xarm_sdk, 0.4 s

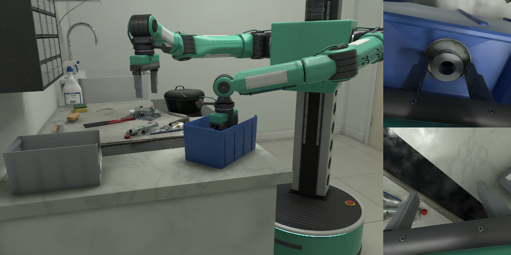R 778 -356 943, 0 0 -100, 99 15 0, 86. L 642 -139 749, 0 0 -100, -100 10 0, 54. Camera 1622 358 1128, -81 -52 -27, -53 84 -2
right.set_servo_cartesian([778.4, -355.8, 943.4, 179.9, -0.2, 98.7])
right.set_gripper_position(663)
left.set_servo_cartesian([642.5, -138.8, 749.4, 180.0, 0.2, -95.6])
left.set_gripper_position(420)

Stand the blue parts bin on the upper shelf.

right.set_servo_cartesian([778.4, -355.9, 943.3, 179.9, -0.2, 98.7])
left.set_servo_cartesian([642.7, -138.3, 757.0, 180.0, 0.1, -95.6])
left.set_gripper_position(464)
